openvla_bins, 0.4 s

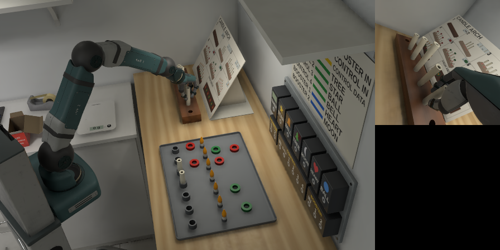R 3 -123 1789, 8 77 64, 71 -49 51, 13, tips 15 32 124, 24 60 125, 6 60 125. Base. Camera 1131, -7 -77 -64

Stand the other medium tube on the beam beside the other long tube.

129 135 134 128 128 128 26 128 128 128 128 128 128 128 128 128 128 128 128
